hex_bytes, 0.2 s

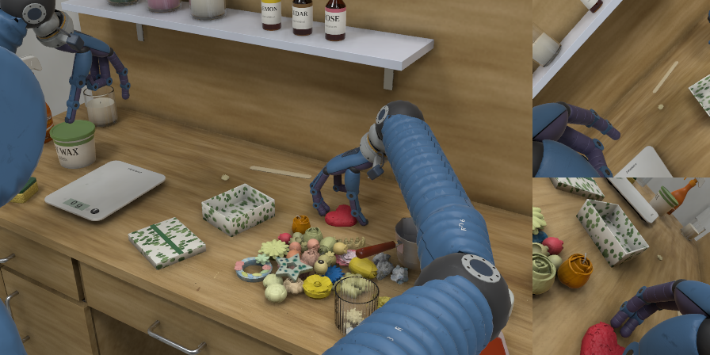R 135 728 1188, 0 100 0, -85 0 53, 72, tips 15 -2 142, 24 85 142, 6 85 142, -9 32 70. L -323 479 1185, 0 100 0, -56 0 -83, 84, tips 15 27 139, 15 -111 142, 6 -34 81, -8 -31 71. Camera 743, -1 47 88, 100 3 0

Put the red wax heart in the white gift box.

80080080080080080062D80081A801800800800800800800800800800800800800800800800457800800800800800800800800800800800800
